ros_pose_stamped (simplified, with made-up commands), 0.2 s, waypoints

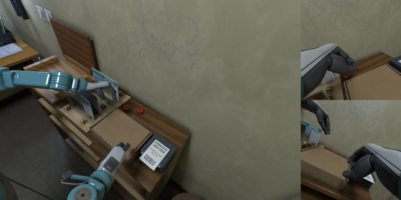R 471 -121 124, 40 39 -83, 89 6 45, 28, tips 15 26 125, 21 68 125, 4 69 125. L 591 73 173, 24 -52 -82, -97 -12 -20, 0, tips 15 -42 124, 22 -51 126, 4 -50 125. Base. Camera 350 -372 700, 51 47 -72, 72 -70 6
right_pose: {position: {x: 0.4713, y: -0.1209, z: 0.1245}, orientation: {x: 0.623, y: 0.726, z: 0.289, w: 0.025}}
right_gripper: {position: 0.0276}
right_thumb: {thumb_x: 0.0155, thumb_y: 0.0257, thumb_z: 0.1246}
right_index: {index_x: 0.0211, index_y: 0.0682, index_z: 0.1253}
right_middle: {middle_x: 0.0042, middle_y: 0.0685, middle_z: 0.1254}
left_pose: {position: {x: 0.5910, y: 0.0733, z: 0.1729}, orientation: {x: 0.696, y: -0.653, z: 0.278, w: 0.113}}
left_gripper: {position: 0.0000}
left_thumb: {thumb_x: 0.0148, thumb_y: -0.0423, thumb_z: 0.1242}
left_index: {index_x: 0.0215, index_y: -0.0509, index_z: 0.1256}
left_middle: {middle_x: 0.0038, middle_y: -0.0498, middle_z: 0.1246}
base: {forward: 0.0000, left: 0.0000, turn_left: 0.000}

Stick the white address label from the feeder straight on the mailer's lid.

right_pose: {position: {x: 0.4780, y: -0.1573, z: 0.1154}, orientation: {x: 0.612, y: 0.715, z: 0.321, w: 0.105}}
right_gripper: {position: 0.0274}
right_thumb: {thumb_x: 0.0155, thumb_y: 0.0258, thumb_z: 0.1247}
right_index: {index_x: 0.0211, index_y: 0.0688, index_z: 0.1252}
right_middle: {middle_x: 0.0042, middle_y: 0.0679, middle_z: 0.1255}
left_pose: {position: {x: 0.5644, y: 0.0849, z: 0.1924}, orientation: {x: 0.685, y: -0.652, z: 0.304, w: 0.114}}
left_thumb: {thumb_x: 0.0158, thumb_y: -0.0463, thumb_z: 0.1232}
left_index: {index_x: 0.0212, index_y: -0.0470, index_z: 0.1239}
left_middle: {middle_x: 0.0039, middle_y: -0.0483, middle_z: 0.1239}
